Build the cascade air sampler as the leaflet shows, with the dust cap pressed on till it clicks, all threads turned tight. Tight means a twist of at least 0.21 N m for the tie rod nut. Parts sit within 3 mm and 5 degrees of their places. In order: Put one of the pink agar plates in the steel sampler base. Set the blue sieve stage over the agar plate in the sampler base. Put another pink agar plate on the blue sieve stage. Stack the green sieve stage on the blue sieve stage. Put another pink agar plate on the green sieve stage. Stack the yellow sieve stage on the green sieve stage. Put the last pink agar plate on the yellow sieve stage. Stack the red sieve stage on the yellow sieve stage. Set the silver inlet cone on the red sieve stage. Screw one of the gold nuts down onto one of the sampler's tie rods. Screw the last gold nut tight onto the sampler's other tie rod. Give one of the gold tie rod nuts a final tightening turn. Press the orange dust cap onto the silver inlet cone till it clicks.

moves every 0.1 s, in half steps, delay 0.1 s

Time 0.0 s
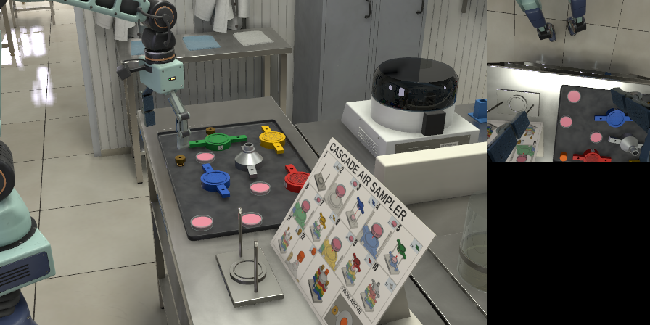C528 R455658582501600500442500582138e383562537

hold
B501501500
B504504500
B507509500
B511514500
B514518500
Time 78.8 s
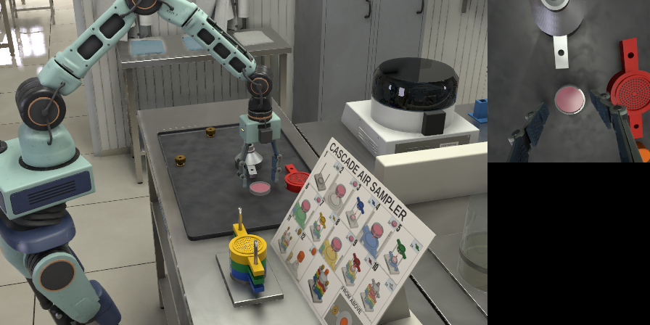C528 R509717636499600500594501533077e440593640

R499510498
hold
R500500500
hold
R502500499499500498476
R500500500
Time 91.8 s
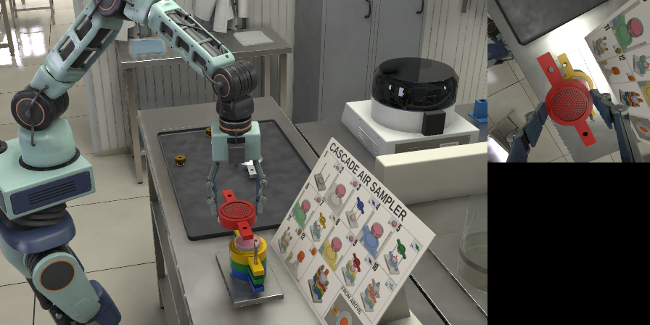C528 R494680539500600500600500504080e433584598

hold
hold
hold
R513502504501500497500
R524506508500502496500
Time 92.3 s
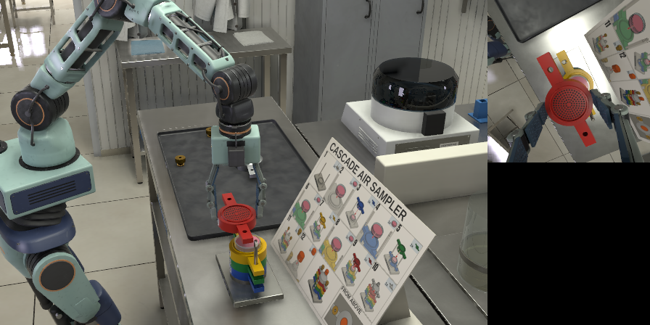C528 R494681538500600500600500504080e434584598

R524510508498502496500
R520510508498500496500
R512506505
hold
hold
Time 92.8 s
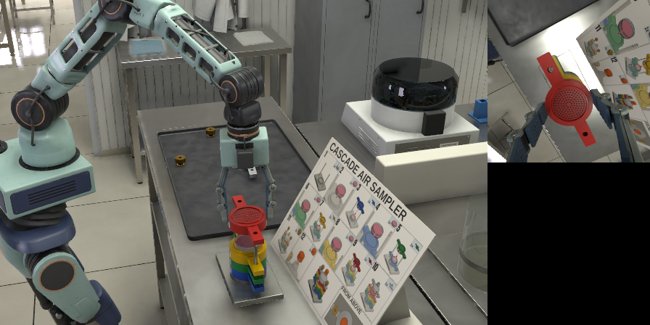C528 R499683540503600499600497504080e436586598

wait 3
R500502500
R500506500
R499510498
R497510499
R498508501
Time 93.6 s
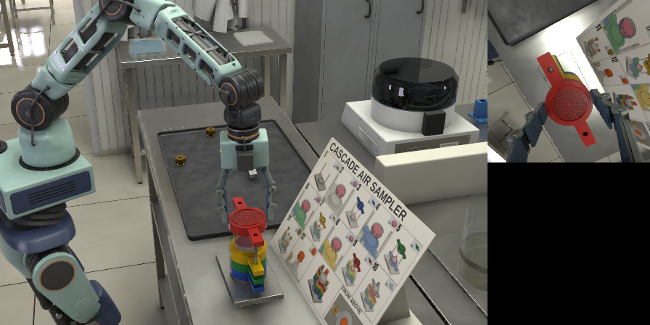C528 R499684540503600499600497504080e436587598

R498508501
R500510500
R500512500
R500510500
R500510500501500502500
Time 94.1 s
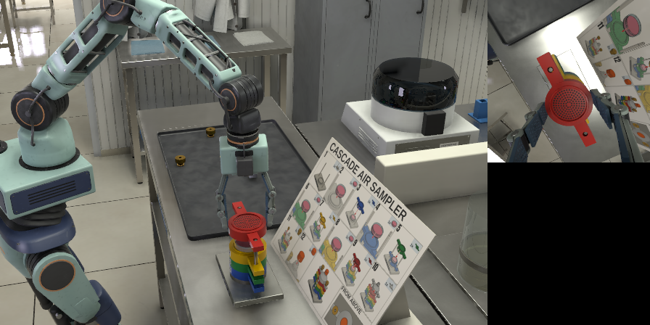C528 R499688540503600499600497504080e437587598

R500510500502500504500
R500510500502500504500
R502510499502500504500
R502510499500500504500
R500510500
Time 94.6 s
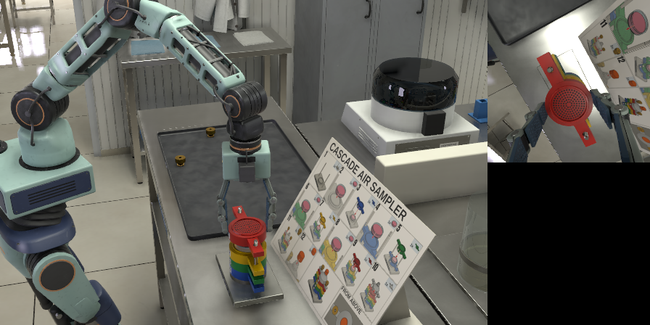C528 R499691540500600500600500504080e439590596

R500508500
R500510500
R500510500
R501510502
R500510500
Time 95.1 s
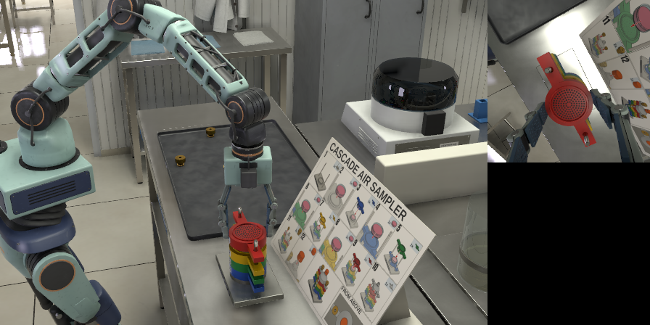C528 R499694539499600500600501504080e440591596

R500510500
R500510500
hold
hold
R498500501500500500518
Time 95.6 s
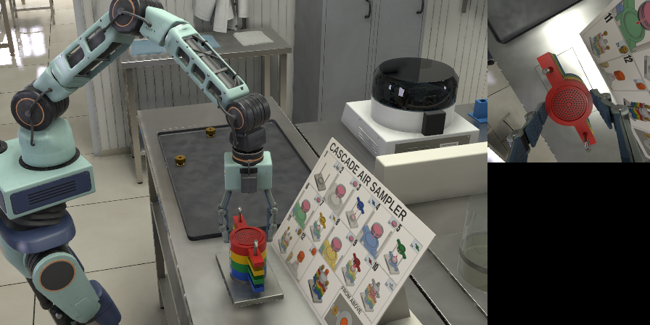C528 R499696540499600500600501504080e441592596

hold
R500500500
hold
R500500500
R501486502
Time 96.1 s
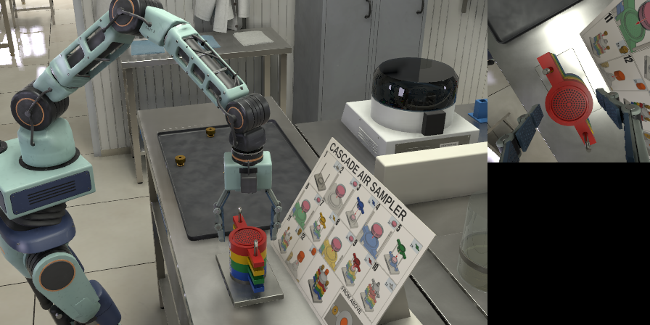C528 R499696540499600500600501504098e441592596

R499468503
R498446514
R500432531
R502440560500498500500
R501460585501494502500
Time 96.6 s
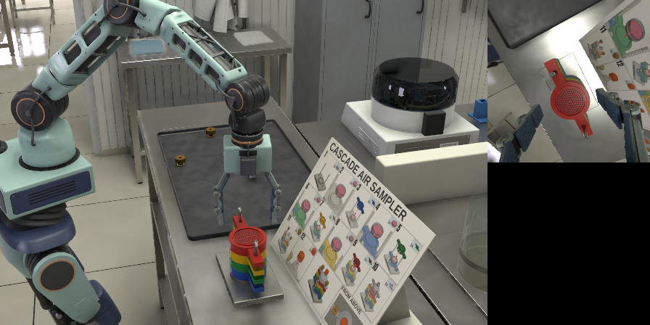C528 R499686543499600500600501504098e438588599

R502480600501494502500
R502494605500494500503
R499502604500494500500
R500504606501492502500
R500508606501492502500
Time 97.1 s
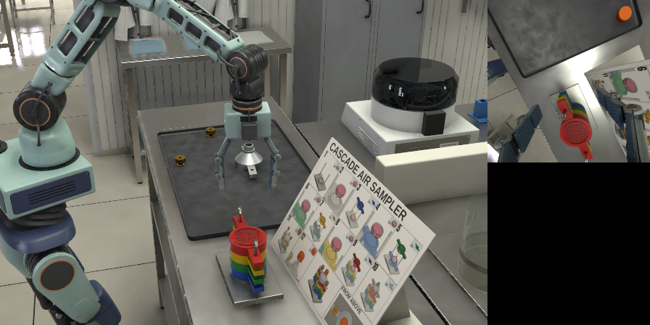C528 R500680569500600500600500509101e430579612

R502510605500494500500
R501512603502494499500
R502514600502494499500
R501518603501494502500
R501520603500494500503
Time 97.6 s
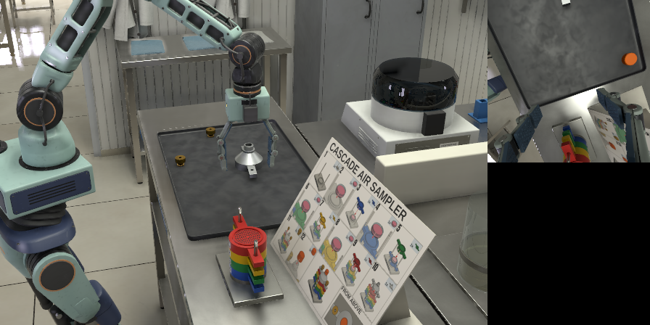C528 R500683598500600500599500516101e425576623

R501520603500492500500
R500518601502492499500
R501520603502494499500
R501520603500494500500
R502518600500494500500
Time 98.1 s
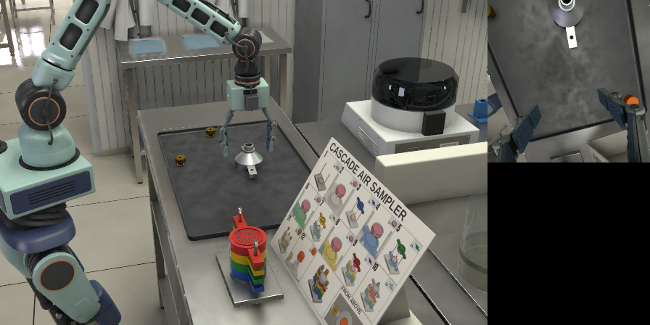C528 R501689627500600500598500522104e424577634

R502518600502494499500
R501520603502492499500
R501520603500492500500
R500526601500494500500
R502532596502494499500
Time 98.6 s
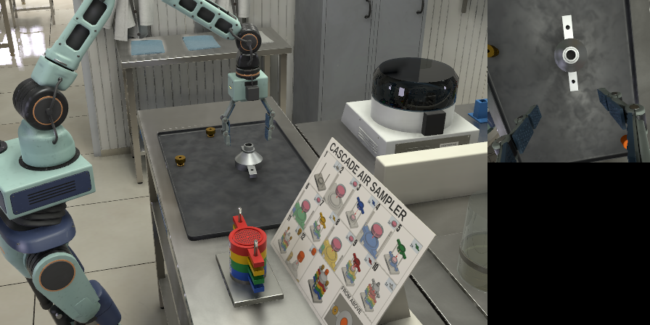C528 R501694655500600499596500528104e425582645

R502548578502494499500
R501562551
R501558524502498499500
R501544511
R499524503
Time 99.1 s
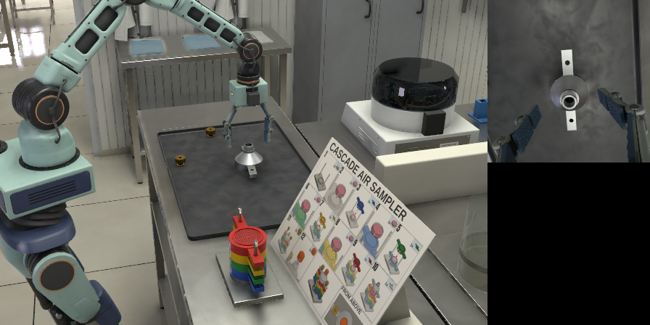C528 R502708673500600500595500532104e429591655

hold
hold
hold
R502514499
R502528499
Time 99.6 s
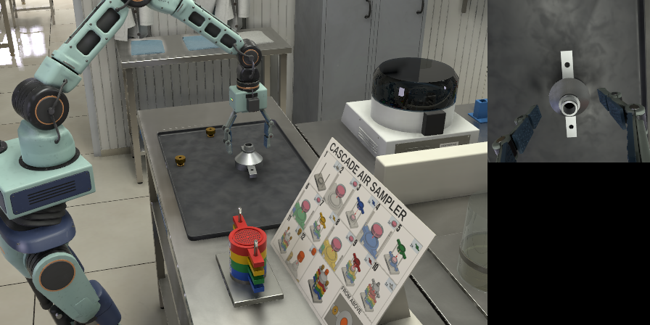C528 R502711674500600500595500532104e430592655

R502538499500502500500
R500540500
R500532500500502500500
R500522500
hold
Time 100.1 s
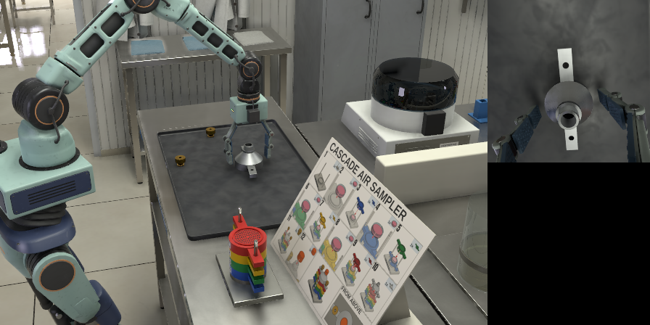C528 R502720673500600500595500531104e433597657

hold
hold
R502500499
R502500499500500500464
R500500500
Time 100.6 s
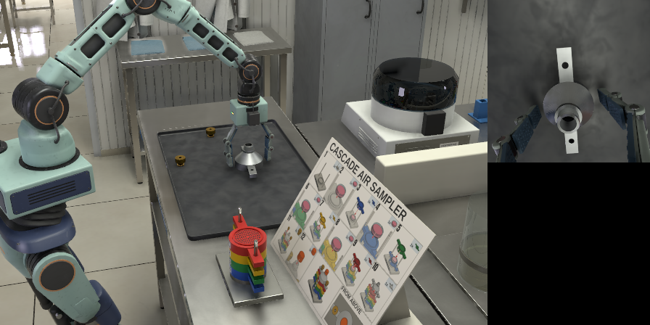C528 R502721673500600500595500531104e434597657

hold
hold
hold
hold
R500498500
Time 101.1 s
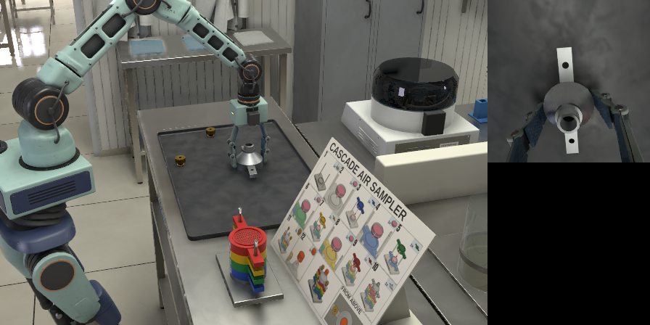C528 R502721673500600500595500531080e434597657

R500482500
R501462497
R500440487
R497426472
R497428445500498500500
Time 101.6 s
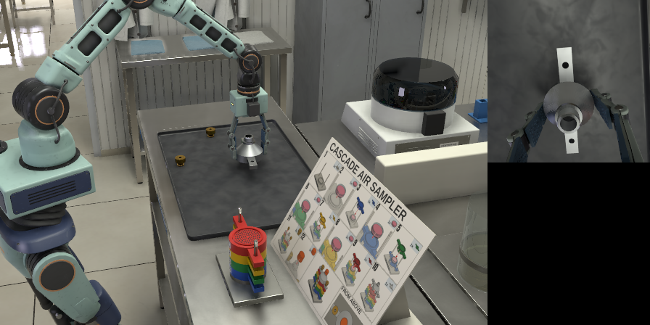C528 R502711671500600500595500531080e431593655

R496442421
R494456406498498501500
R494466402498496501500
R494470402
R494470402500498500500
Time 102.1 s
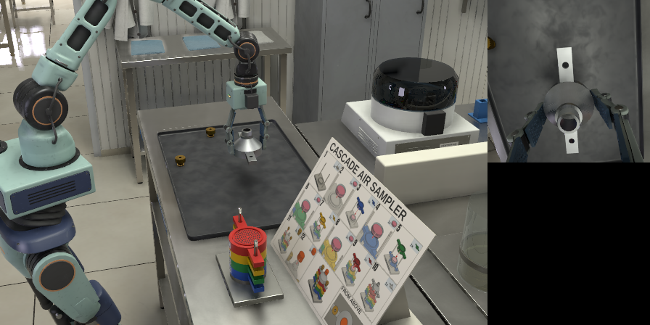C528 R501698648501600500594499533080e426582643

R494468402
R495468399498498501500
R496470401499496503500
R494470402
R493468400500498500500
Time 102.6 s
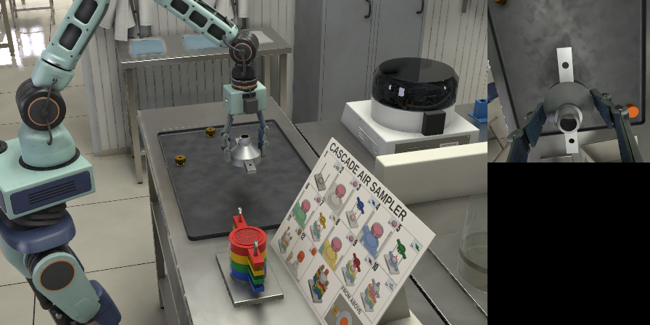C528 R499690621500600500593500536080e423576631

R494470402
R495472399499498498500
R495476399500496500500
R495480399
R496484396498498501500
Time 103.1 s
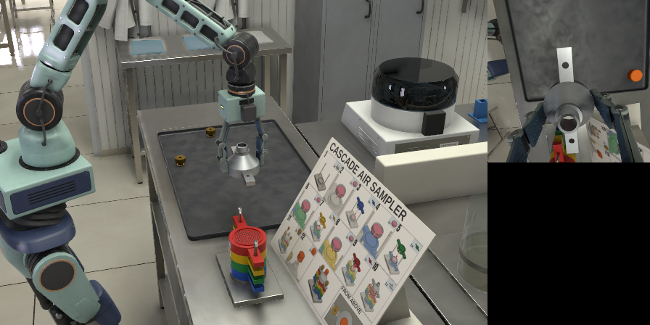C528 R497682593500600501592500538080e422574621

R495490399
R494494397499498498500
R495496395499496498500
R494498393
R493500395500498500500
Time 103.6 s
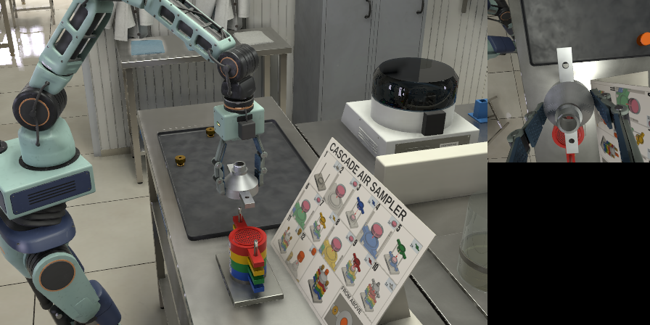C528 R495680564500600500591500541080e426577610

R494500402
R496502414497498499500
R497506429497498499500
R498510452
R498512474
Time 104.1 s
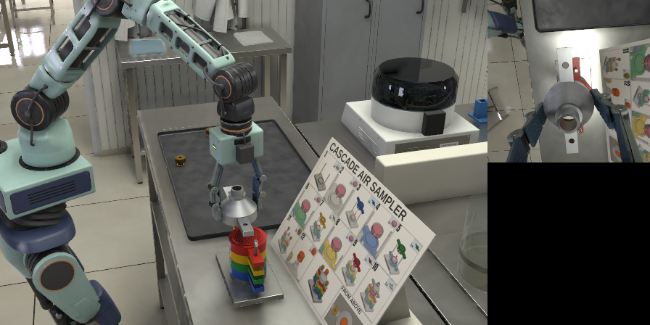C528 R494681540500600500591500542080e432583597

R500508491
hold
hold
hold
R511502503501500497500
R523506506500500496500
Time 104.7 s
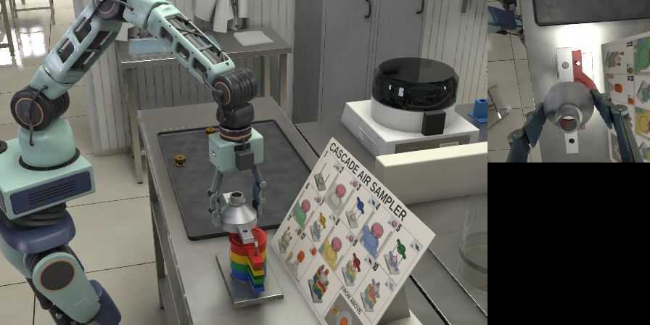C528 R494683538500600500591500542080e433584595

R525510505498500496500
R519510506498500496500
R511506503
hold
hold
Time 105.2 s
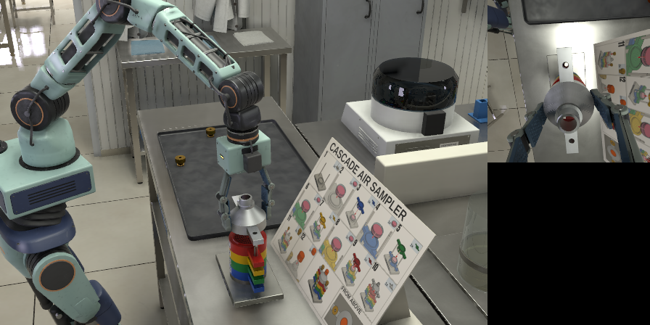C528 R499685539503600499591498542080e435586596

hold
R498500501
R498506501
R500508500
R500508500
R500508500
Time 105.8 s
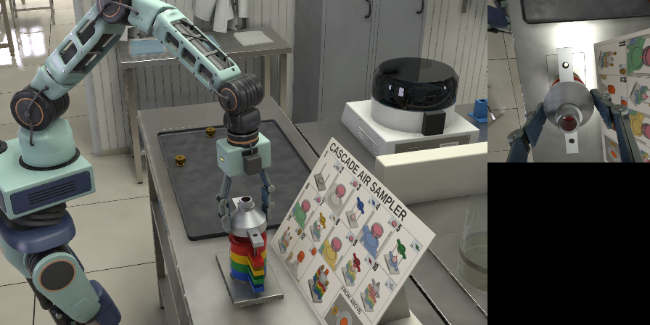C528 R499687539503600499591497542080e435586595

R498510501
R498510501
R498510501
R500510500
R500512500
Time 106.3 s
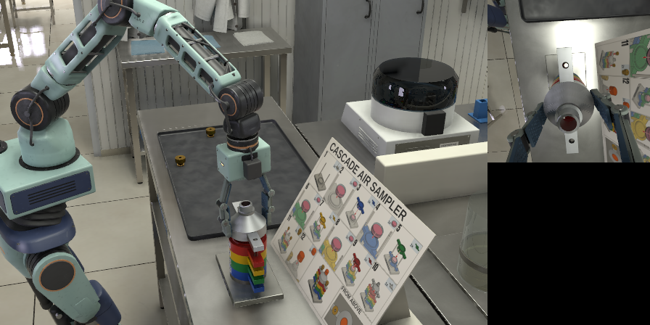C528 R499690539503600499591497542080e436587595

R500512500502500504500
R500510500
R502510499500500504500
R502506499500500504500
hold
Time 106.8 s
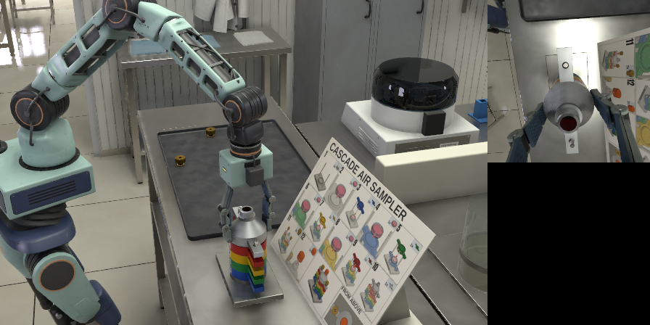C528 R499693539500600500591500542080e438590594

R500500500
hold
hold
R500500500500500500518
hold
hold
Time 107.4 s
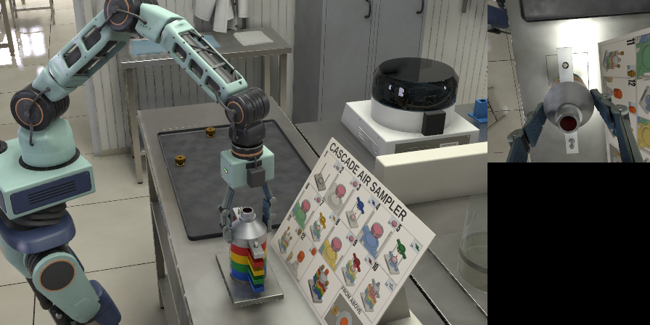C528 R499693539499600500591501542081e439590594

hold
hold
hold
R500494500
R500478500
R499456503
